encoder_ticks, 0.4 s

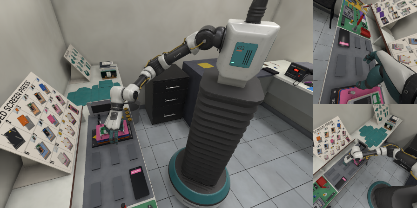R joints -4 54 93 61 -50 -13, 433 -485 103, 2 1 -100, 98 22 2, 73, tips 15 2 125, 24 91 125, 6 90 125, -10 40 64, -22 40 58. Torso joints 445. Base. Camera 840 -114 702, -74 -30 -60, -39 92 3
2000,2657,3109,2745,1476,1901,73,15,2,125,24,91,125,6,90,125,-10,40,64,-22,40,58,445,0,0,2048

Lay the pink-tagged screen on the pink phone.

2131,2348,3134,2230,1306,2241,74,14,3,125,24,90,125,6,91,125,-10,40,66,-21,39,60,445,0,0,2048
